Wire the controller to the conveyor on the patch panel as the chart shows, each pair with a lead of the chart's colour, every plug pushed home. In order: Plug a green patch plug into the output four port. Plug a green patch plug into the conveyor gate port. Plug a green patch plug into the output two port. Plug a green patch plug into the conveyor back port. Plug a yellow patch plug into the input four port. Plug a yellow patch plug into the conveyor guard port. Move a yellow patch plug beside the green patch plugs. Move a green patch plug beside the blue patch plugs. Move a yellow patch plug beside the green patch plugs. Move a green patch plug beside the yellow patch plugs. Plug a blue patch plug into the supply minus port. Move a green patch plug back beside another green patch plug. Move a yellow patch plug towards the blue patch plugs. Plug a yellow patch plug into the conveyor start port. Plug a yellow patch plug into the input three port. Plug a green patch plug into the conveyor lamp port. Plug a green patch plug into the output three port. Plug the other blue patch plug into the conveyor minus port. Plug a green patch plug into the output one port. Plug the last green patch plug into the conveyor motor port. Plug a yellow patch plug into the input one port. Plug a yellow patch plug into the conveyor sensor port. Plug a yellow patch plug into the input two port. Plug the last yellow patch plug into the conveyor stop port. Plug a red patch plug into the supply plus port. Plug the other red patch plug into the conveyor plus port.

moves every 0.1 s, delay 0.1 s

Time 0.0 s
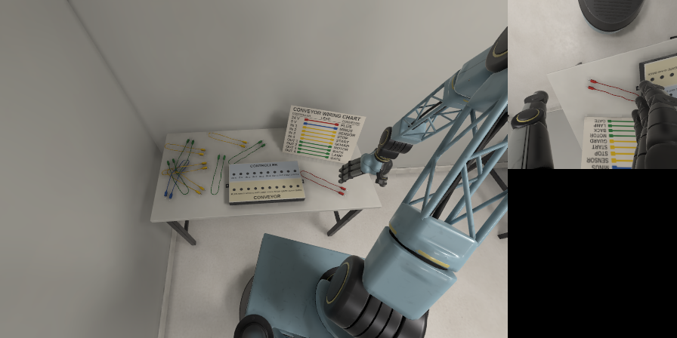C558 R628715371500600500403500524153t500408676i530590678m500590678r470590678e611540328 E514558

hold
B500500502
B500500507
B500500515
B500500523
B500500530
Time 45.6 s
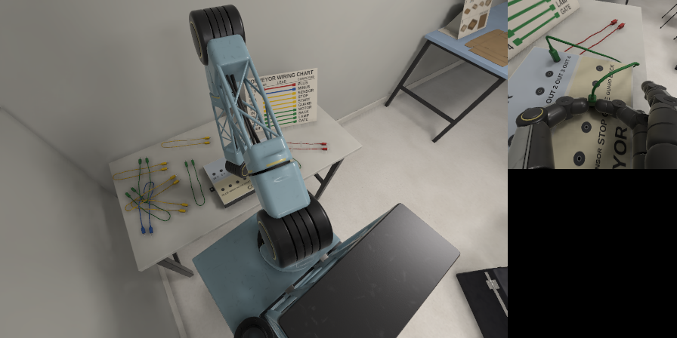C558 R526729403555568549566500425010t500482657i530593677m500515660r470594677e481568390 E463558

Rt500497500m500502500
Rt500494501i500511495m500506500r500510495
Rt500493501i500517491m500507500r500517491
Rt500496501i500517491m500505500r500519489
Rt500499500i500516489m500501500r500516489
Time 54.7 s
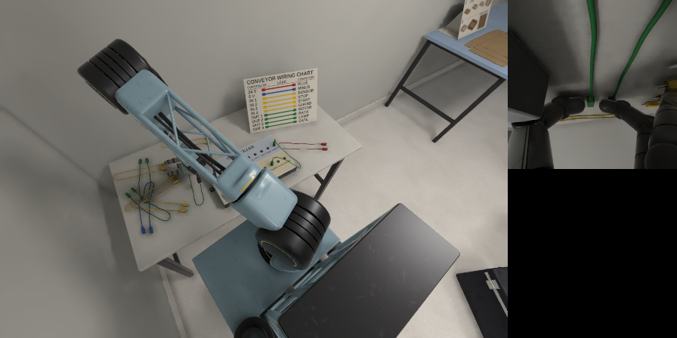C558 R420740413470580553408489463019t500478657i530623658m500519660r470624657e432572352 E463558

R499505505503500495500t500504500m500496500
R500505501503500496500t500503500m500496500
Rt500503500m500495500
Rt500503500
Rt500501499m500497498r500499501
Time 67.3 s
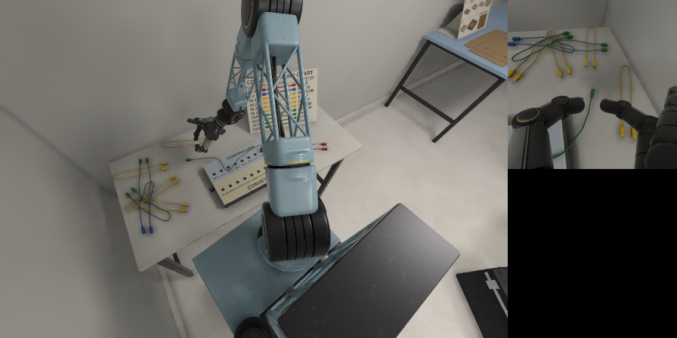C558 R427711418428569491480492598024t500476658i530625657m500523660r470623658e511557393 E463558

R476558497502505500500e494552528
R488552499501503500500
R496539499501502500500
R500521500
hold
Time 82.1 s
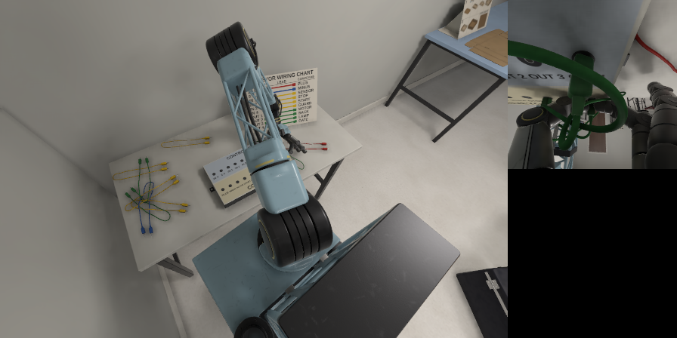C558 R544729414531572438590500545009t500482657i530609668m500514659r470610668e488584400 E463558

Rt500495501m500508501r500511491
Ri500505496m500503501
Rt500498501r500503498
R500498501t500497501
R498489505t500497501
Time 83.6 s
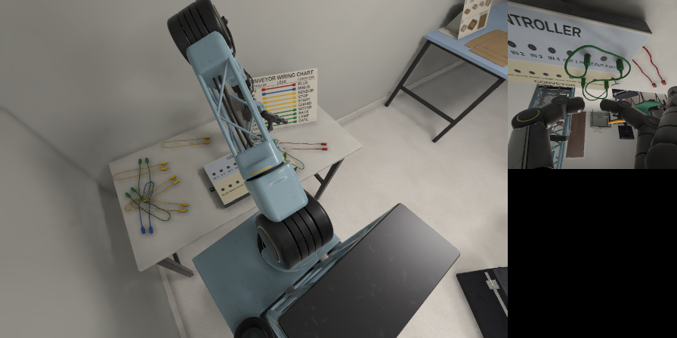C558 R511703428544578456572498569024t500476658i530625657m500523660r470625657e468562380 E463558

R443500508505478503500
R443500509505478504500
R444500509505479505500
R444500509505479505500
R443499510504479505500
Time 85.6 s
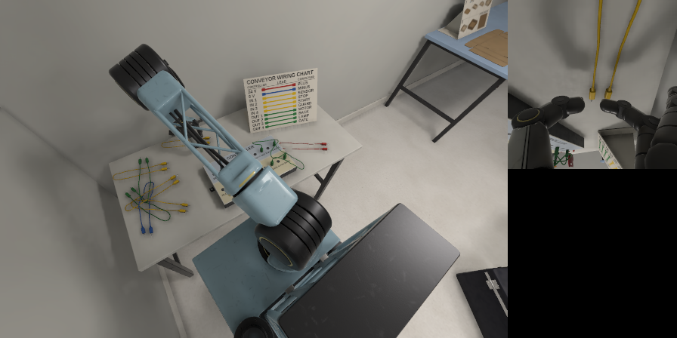C558 R431731445537592515484491598024t500476658i530625657m500523660r470625657e438581365 E463558

R503503500501501495500
R505506501502502490500
R507511502502503483500
R509513503502504479500
R509512502502504481500
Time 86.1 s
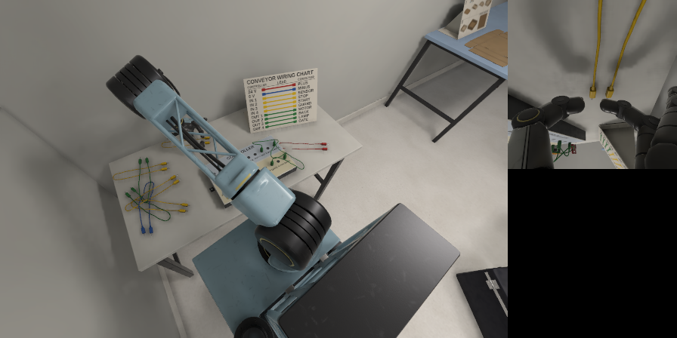C558 R433734445552584515486491599024t500476658i530625657m500523660r470625657e430595362 E463558

R506509501502503486500
R504507500502501492500
R502507498501500496500
R501505494e499503500
R502503489500501500500e498498498
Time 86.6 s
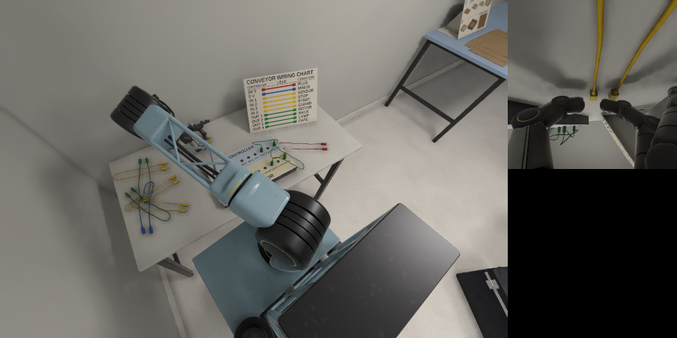C558 R436738445567573515488491599024t500476658i530625657m500523660r470625657e426606361 E463558

R503501481500507500500e499496498
R502501477500512500500
R501502488500510500500
R501503502
R501504507499501500500
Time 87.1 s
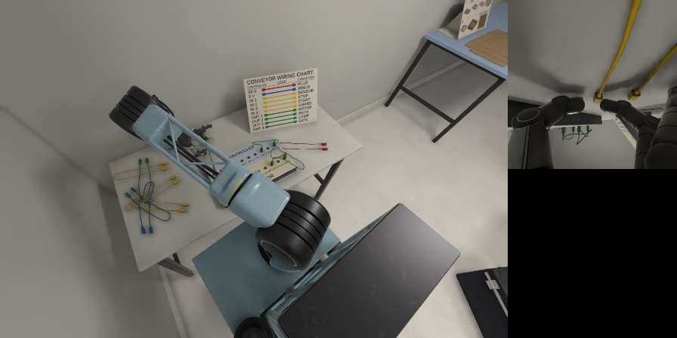C558 R437739438568573507501490600024t500476658i530625657m500523660r470625657e427606361 E463558

R500504504t500502500m500498500
R500504500t500505500m500495500
R499504500m500495500
R500504500t500504500m500495500
Rt500503500m500495500
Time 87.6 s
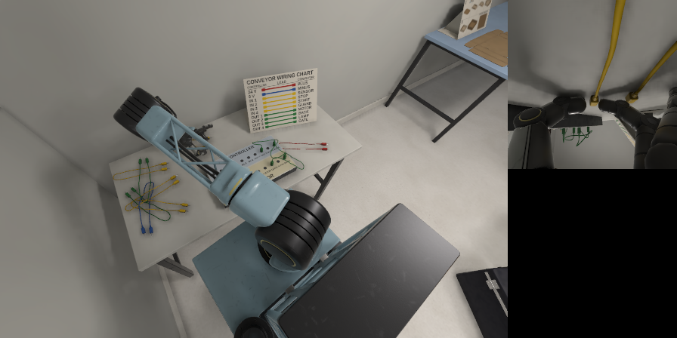C558 R437740439568573506501490600016t500479658i530626656m500518660r470625657e427607362 E463558

Rm500495499
Rt500503500m500495499
Rt500498500m500499499
Rt500503498i500495504m500492496r500497503
Rt500509495i500493506m500484490r500493506
Rt500513493m500478486r500493506
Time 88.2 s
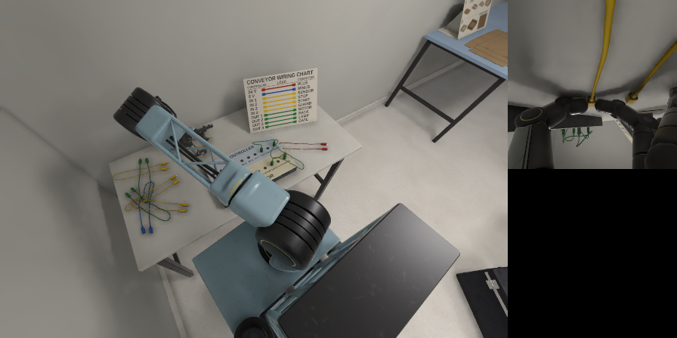C558 R437740439567574507501490599008t500481656i530625656m500512659r470623659e427607362 E463558

Ri500493506m500480488r500492506
Rt500513493i500493506m500480488r500492506
R500500500r500492506
R500490500i500493506r500492505
R501476499t500513493i500493506r500492505
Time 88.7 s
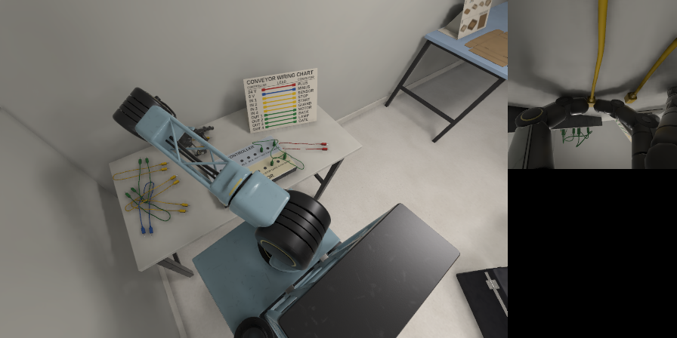C558 R437739439567573507501490599007t500482657i530622659m500512659r470611668e427606361 E463558

R502457498i500492506r500492505
R503444498t500510495i500492506m500484492r500492505
R507439497499499502500t500508496i500492506m500488494r500492504e501449478
R511442494499497505500t500510495i500492505m500485492r500495502e504444475
R516450490499494509500i500492505r500497501e508440472
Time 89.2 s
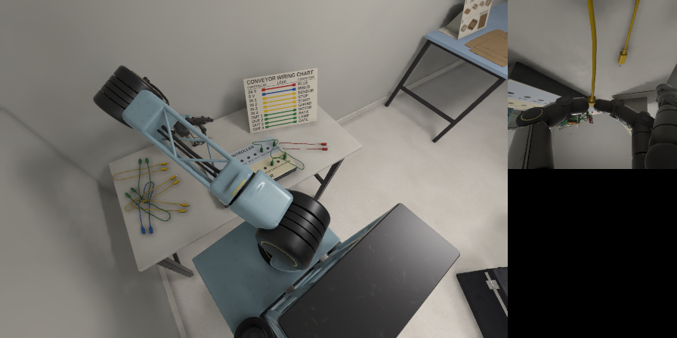C558 R440713438565576508499491600007t500482657i530610668m500512659r470598675e429582353 E463558

R521459489499492513500i500492505m500484491r500496501e512439471
R525472488498490516500t500512494i500492505m500481489e517443474
R526482487496489519500t500513493i500492504m500479488r500497501e527445485
R527491487495488521500m500479487e540447500
R526496487495488521500i500496502e550451511
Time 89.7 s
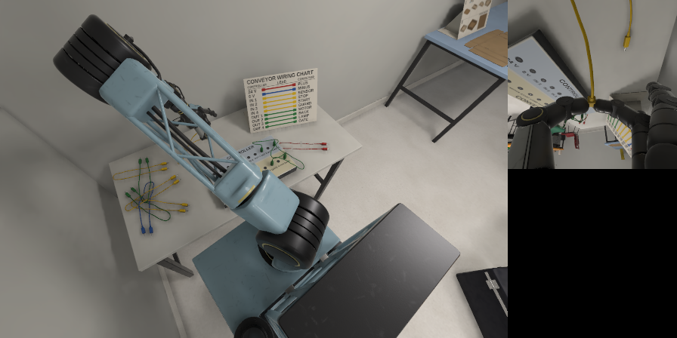C558 R451700432537592513482493598006t500483657i530598675m500512659r470594676e441552344 E463558

R523499488495489520500i500496501e552460518
R519500489495491517500e551469520
R517499491494492515500e550475523
R517500492494492514500e551480524
R516500493494493514500e551484524
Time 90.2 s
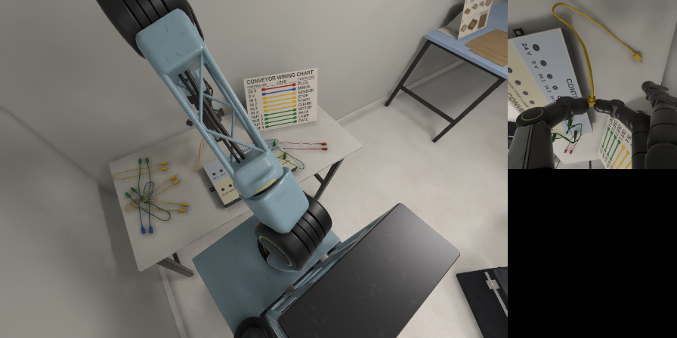C558 R461700426507599509467494594006t500483657i530594676m500512659r470594676e465537354 E463558

R515500492494493513500e550488523
R514500492494493513500e549491523
R515500492493492513500e548494523
R516500492492492513500e546498523
R516500492491492514500e543501521
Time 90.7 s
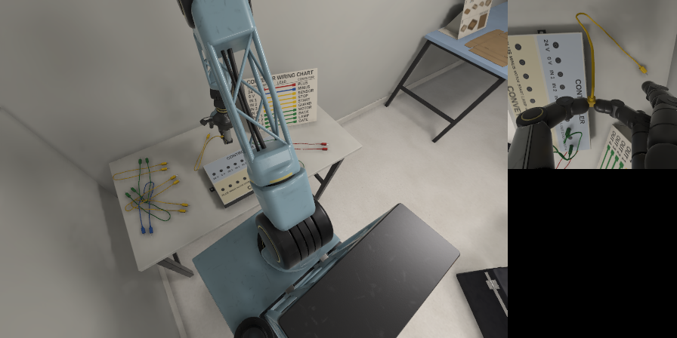C558 R469700421486599497455496589006t500483657i530594676m500512659r470594676e489532364 E463558

R520500490490491516500e541506523
R524500488487489519500e539512527
R526500488485488520500e540518531
R526501487484488520500e541525534
R527502487483488519500
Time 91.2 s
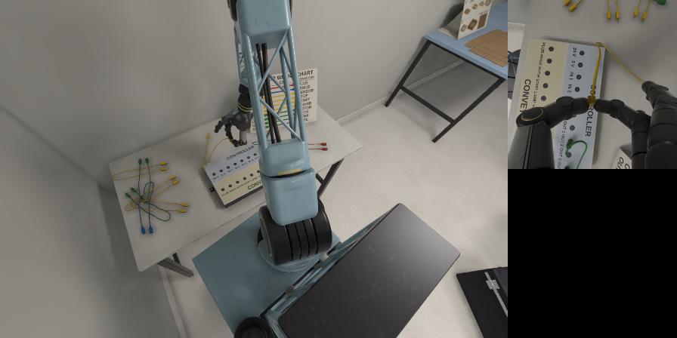C558 R480700414460587472439498579006t500483657i530594676m500512659r470594676e508538377 E463558

R529502486483488518500
R526505488485490515500
R521507490488493511500
R512506493493496506500
R504503497497498502500
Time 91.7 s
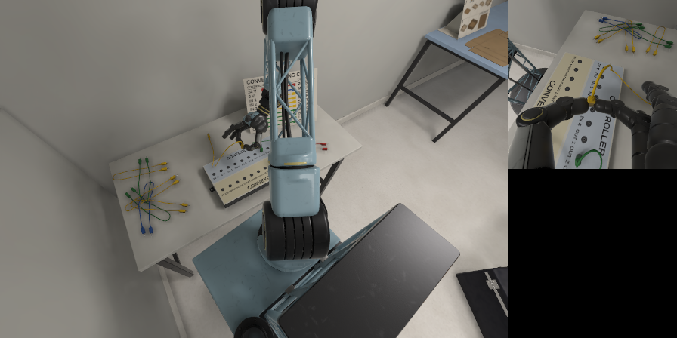C558 R491702408449569448428499569006t500483657i530594676m500512659r470594676e522552389 E463558

R500501499t500511494i500500501m500483491r500499501
R499500500499500500500t500508496i500497502m500488495r500497501
Rt500506497i500498501m500492496r500498501
Ri500499500m500491496r500499500
R500500500r500502500
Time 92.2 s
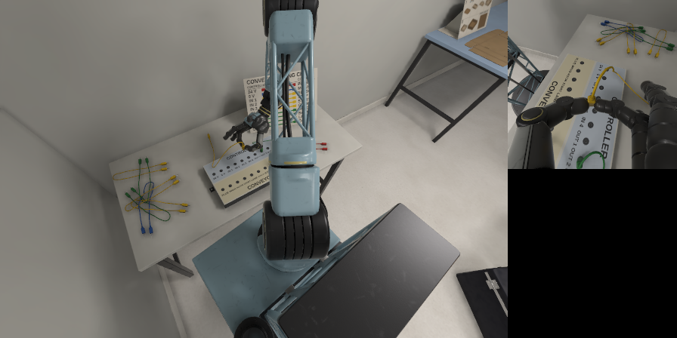C558 R491702408449568447428499569007t500482657i530592677m500513660r470592677e522552390 E463558

R506502508
R512505517
R513520518i500502500
R510539514
R505544507t500507496m500488494r500500499e500537521
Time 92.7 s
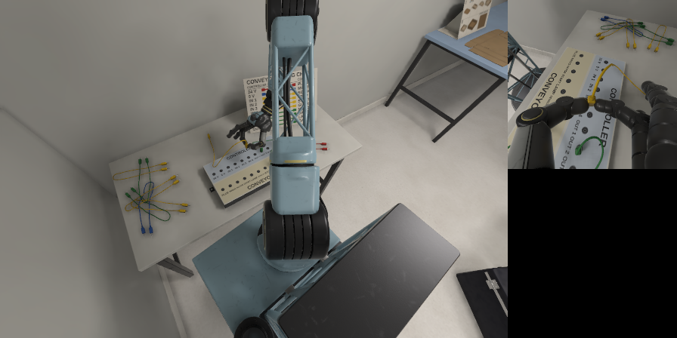C558 R496710415449568447427500569007t500482657i530595676m500513660r470594677e525561396 E463558

R502536503500499500500t500506496m500490494e497529516
R500520500t500508496m500487493e498515508
R500508500t500509494m500485491e500505502
Ri500499500e500499499
Rt500506496m500491495r500499501
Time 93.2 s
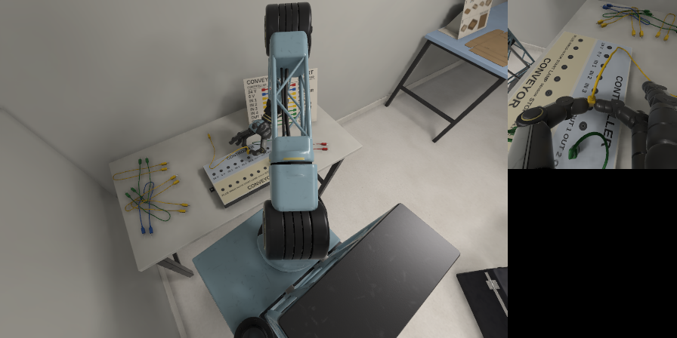C558 R496720415450568446427500568007t500482657i530594677m500513660r470594676e524570401 E463558

Rt500506497i500499500m500491496
hold
Rr500501500
R500501499
R500504499
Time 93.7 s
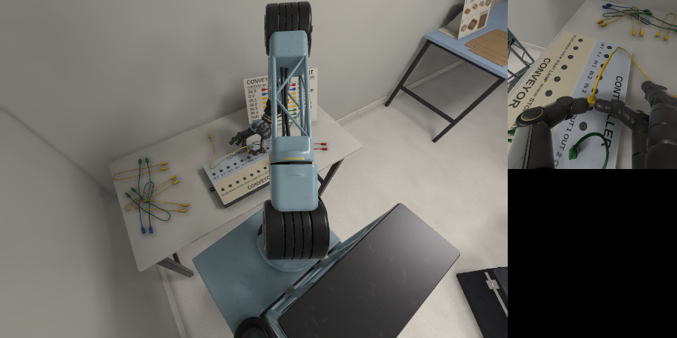C558 R496720415450568446427500568008t500482657i530593677m500513660r470595677e524570401 E463558

R500506499
R500506499
R500505499
R500504500
R500503500
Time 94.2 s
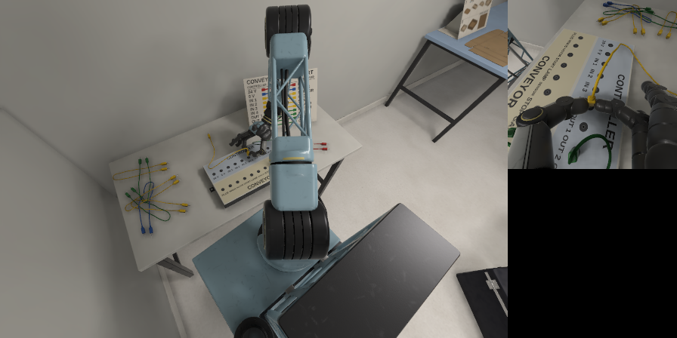C558 R496723415450568446427500568008t500482657i530593677m500513660r470595677e525572402 E463558

R500503500
R500503500
R500503500
R500503500
R500502500
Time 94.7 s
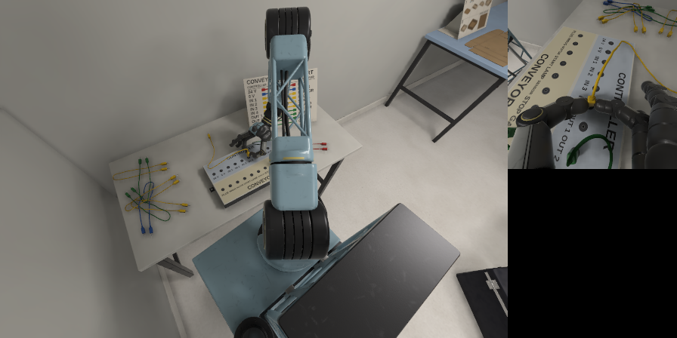C558 R496724415450568446427500568008t500482657i530593677m500513660r470595677e525573402 E463558

R500502500
R499503500
R499503500
R500503499
R500503499
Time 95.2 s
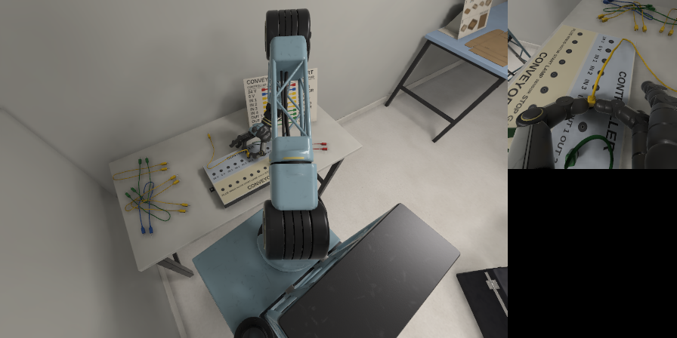C558 R496726415450568446427500568007t500482657i530593677m500513660r470595677e525574403 E463558

R500504499t500507496i500501499m500488494
R500504499t500509495m500486492
Rt500510495m500484491
Rt500511494m500482490
Rt500513493m500480488
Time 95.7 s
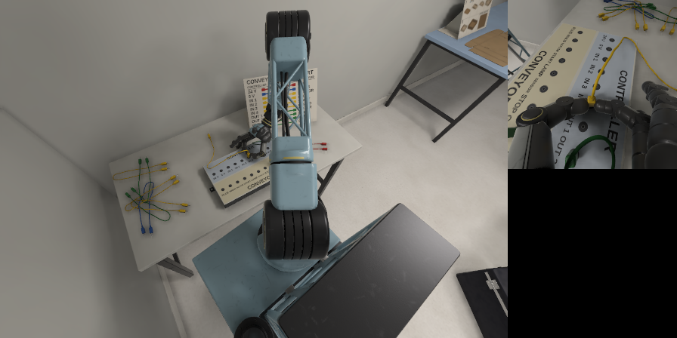C558 R496727415450568446427499568007t500483657i530594676m500512659r470595677e525575403 E463558

Rt500513492m500479487
R499502499m500479488
R499505499
R500507499
R500510499
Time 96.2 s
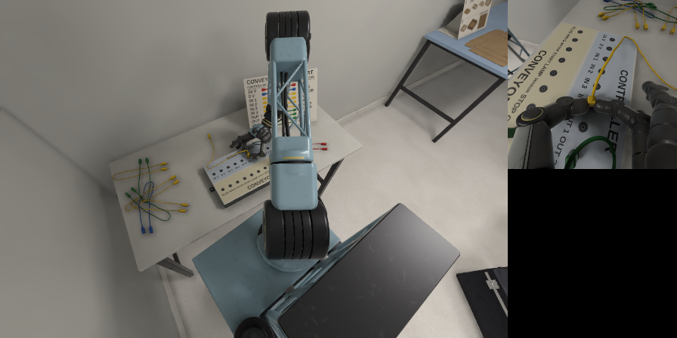C558 R496728415450568446427499568007t500483656i530594676m500512659r470595677e525576403 E463558

R499511499
R499510499
R499510499t500513494m500478487
hold
hold
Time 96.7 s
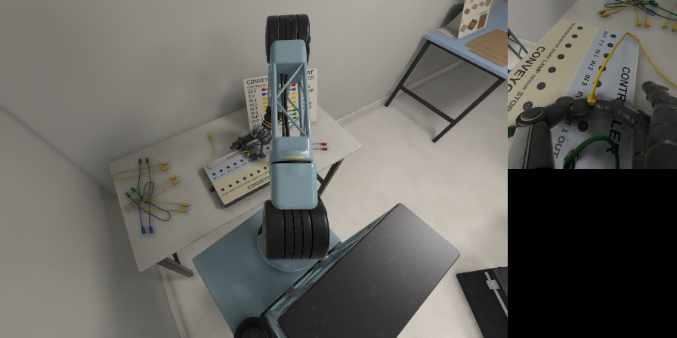C558 R497730415450568447427499568007t500483656i530594676m500512659r470595677e525578404 E463558

hold
R498503499t500506497m500488494
R498500499t500501500m500499500
Rt500499500m500501500
R499500498
Rt500499500m500501500
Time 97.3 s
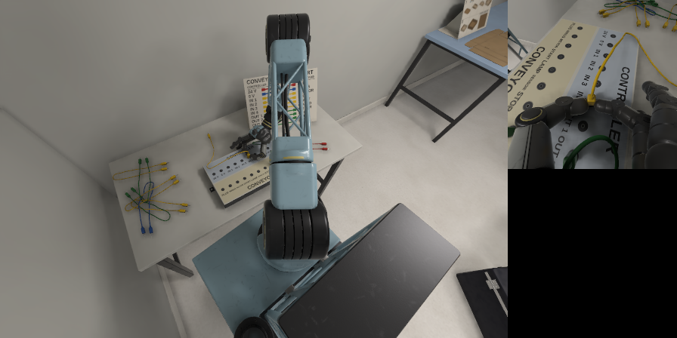C558 R497729415450568447427500568009t500481656i530594676m500514659r470595677e525577404 E463558

Rt500499500i500502499m500501500r500502499
Rt500495500i500504498m500505500r500504498
Rt500494501i500516491m500507500r500516491
Rt500493501i500520489r500519489
R500498501t500498501m500502500r500518489
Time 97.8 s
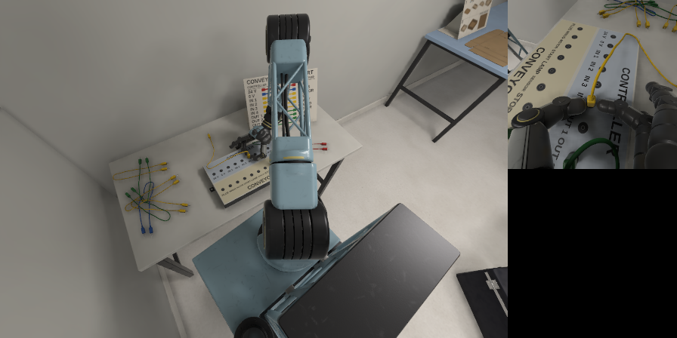C558 R496730415450568446427500568021t500476657i530607669m500520659r470608670e525577404 E463558

R504488504t500497502i500511493m500502501r500514490
R507475509t500499501i500510492r500510492
R508458516501499499500t500501500i500509493r500507494
R504449522502497498500m500501500e490465483
R490451525506492495500
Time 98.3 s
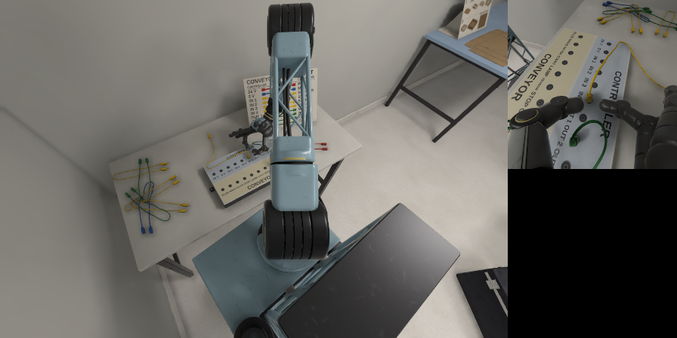C558 R499714421451570447426499567024t500475658i530624658m500522660r470623658e525566399 E463558

R475463524511487492500t500501500r500501499
R465477520515483490500r500501499
R462488517517482490500
R462496515518481491500
R462500515519481492500
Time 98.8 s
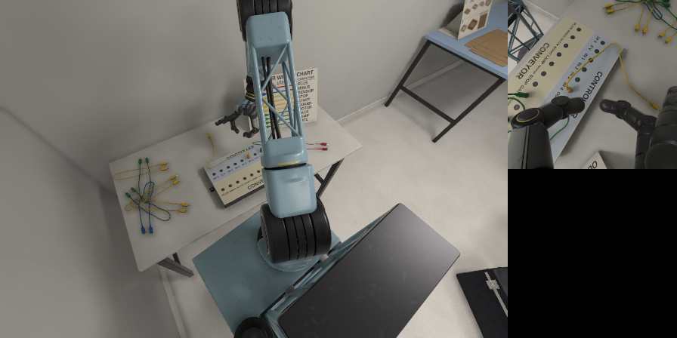C558 R484703432477588457410497544023t500476657i530624657m500522660r470625657e504553388 E463558

R462500515520481494500i500500499
R462500516521480495500
R463500517522480497500i500501499e465487477
R463501517522481498500e469488478
R464501517522481500500
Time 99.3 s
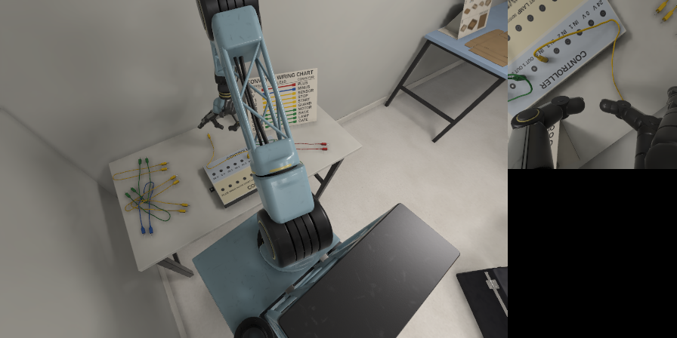C558 R465704441493599487401495509023t500476657i530625656m500522660r470625657e487546378 E463558

R464501518522481501500
R465503519522481503500
R465508519522481505500
R466519520521482506500
R468531521520484507500
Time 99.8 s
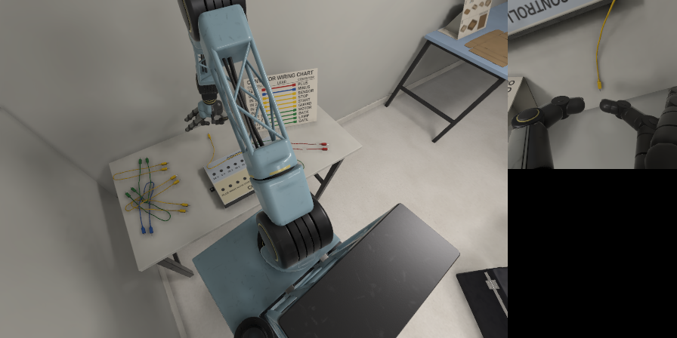C558 R446707452486597521404492473023t500476657i530625657m500522660r470625657e482546376 E463558

R475547517515488506500
R484556511509492504500
R493552505504496503500
R497539502
R501521499
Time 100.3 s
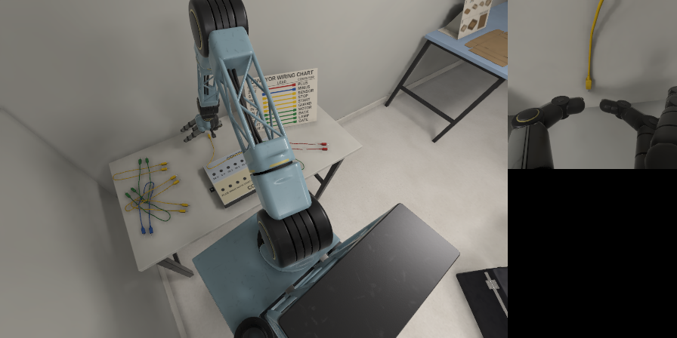C558 R437730457477592532409491460023t500476657i530625657m500522660r470625657e483564389 E463558

R501508499
R501501500501500500500
hold
hold
R500504500504500502500
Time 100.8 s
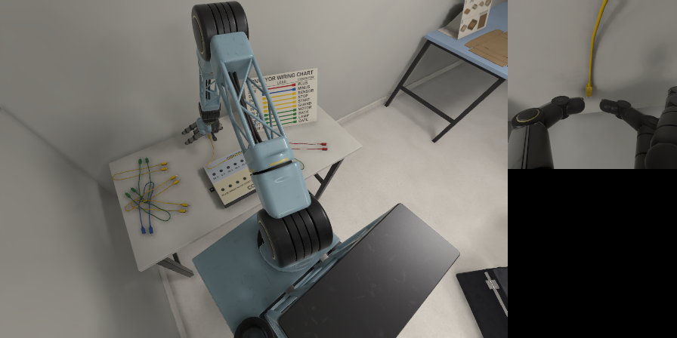C558 R438732457477592532409492460023t500476657i530625657m500522660r470625657e483566390 E463558

R500508501509501504500
R501512502515502507500e512515512
R501513503519502509500
R503513502518502508500
R501510501514501506500
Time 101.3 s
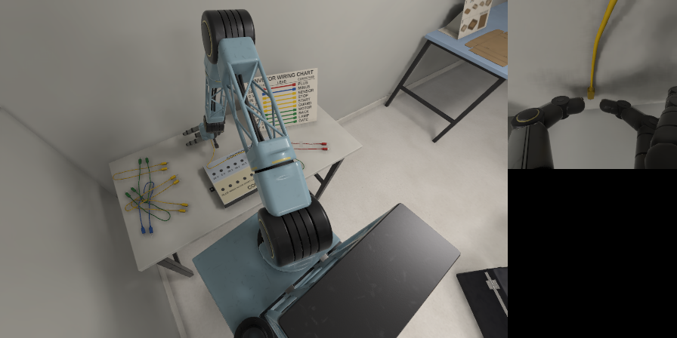C558 R438737459469578554409491460023t500476657i530625657m500522660r470625657e487573395 E463558

R500508499508500504500
R500508500504500502500
R501506501
R500506500t500501500m500499500
R500505499t500505500m500495500
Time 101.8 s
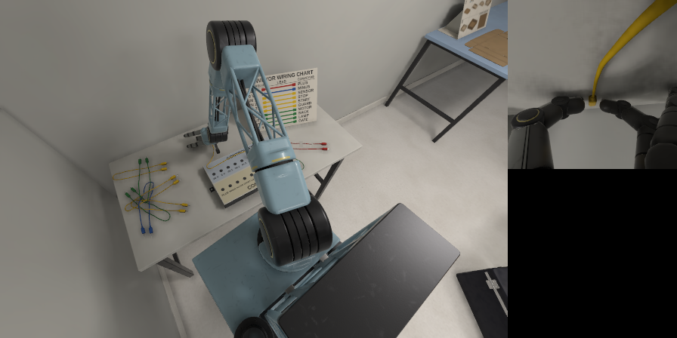C558 R438740460466573560409491460023t500476657i530626656m500522660r470625657e488579398 E463558

R500506499
R500506499m500495500
Rm500495500
Rt500502501m500495500
Rt500502501m500495500
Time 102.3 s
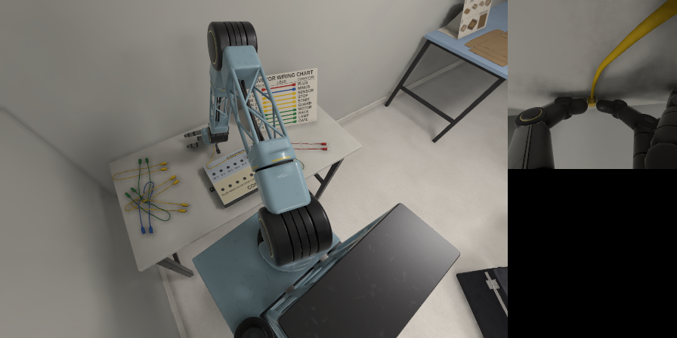C558 R438740460466573560409491460011t500481657i530627655m500515660r470625657e488579398 E463558

Rt500498501m500499499
Rt500503499i500495504m500492496r500497502
Rt500508496i500493506m500484490r500494505
Rt500513494m500478486r500493506
Rt500512494i500493506m500480487r500492506
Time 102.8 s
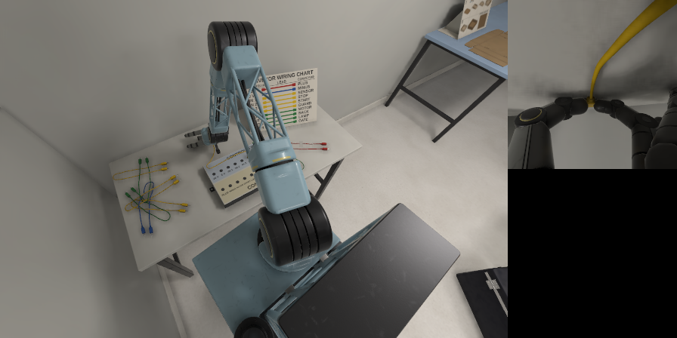C558 R438740460466573560409490460007t500481656i530626656m500512659r470620661e489579399 E463558

Rt500514494i500493506m500480488r500492506
R500503499r500492506
R500493499t500513494i500493506r500492505
R500479499i500493506m500479487r500492505e499480491
R502459500i500492506r500492505e505463485
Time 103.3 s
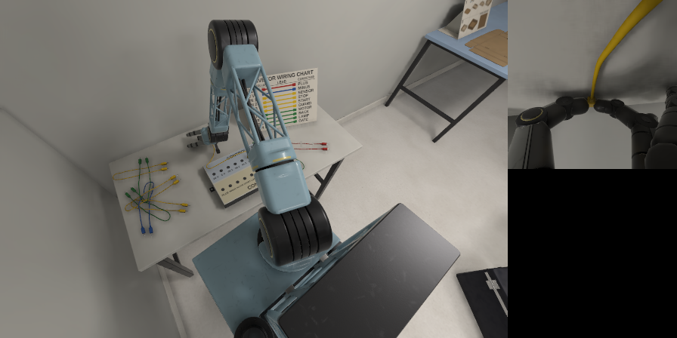C558 R438737459466573560409490460007t500482656i530620661m500512659r470607670e489576397 E463558

R505444498t500510495i500492506m500482490r500492505e509450478
R512438497t500507497i500492506m500487493r500492505e515445474
R520440496t500509496i500492505m500485492r500494503e522447473
R533449498t500510495i500492505m500483490e533454477
R545459501t500512494i500492505m500480488e543463483
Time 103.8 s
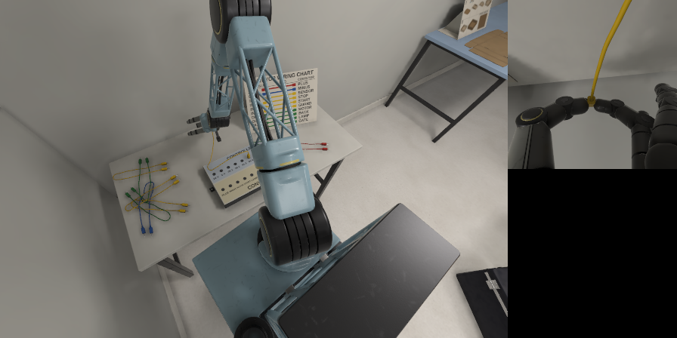C558 R446708458467573560409491460007t500482657i530608669m500512660r470597675e499550385 E463558

R554472507t500513493i500492505m500478486r500498500e551475491
R558482513i500492505e556486498
R560492518499499500500i500491504r500498501e556495502
R558497520i500494503
R550500518497497499500
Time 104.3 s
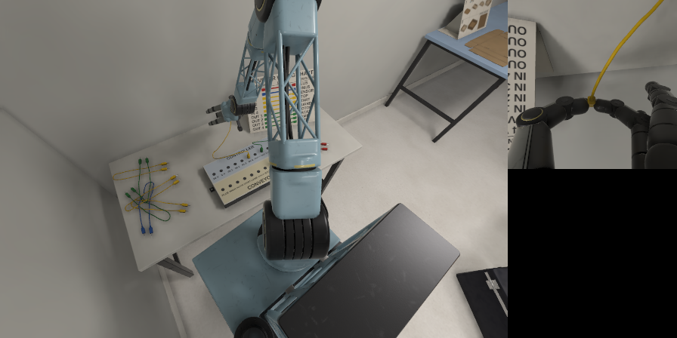C558 R475699465466573560409491459007t500482657i530596675m500512660r470595676e525543383 E463558

R540500515496494498500t500512493i500498501m500480487r500499500
R534499513495493498500
R531500511495493497500t500513493m500479487
R528500510494491497500
R525500509494490496500
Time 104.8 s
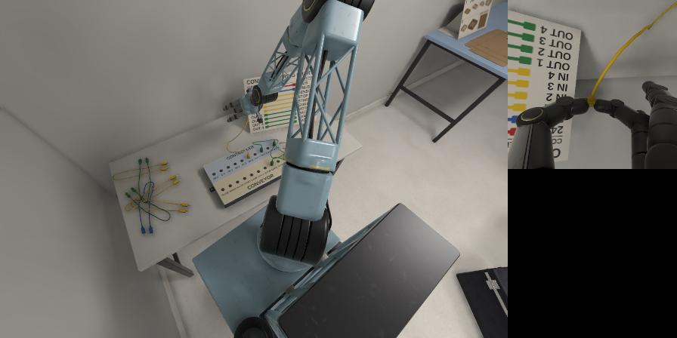C558 R493699471464579549414492449006t500482657i530595676m500512660r470594676e552547383 E463558

R526500509493490496500
R526500508492487494500e557527497
R529500508490484492500e546528499
R530499507489480490500e532525502
R531499505489479489500e518523506
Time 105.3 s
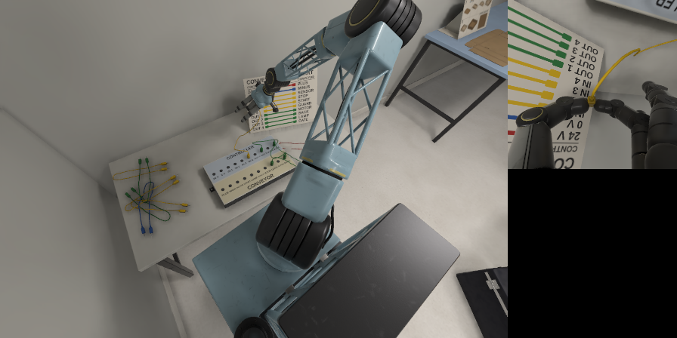C558 R508699475466590527429494430006t500483657i530595676m500512660r470594676e576560383 E463558

R530500503489478487500
R529500500490479486500
R527500498491479485500
R526500494492479484500
R524501490493478483500
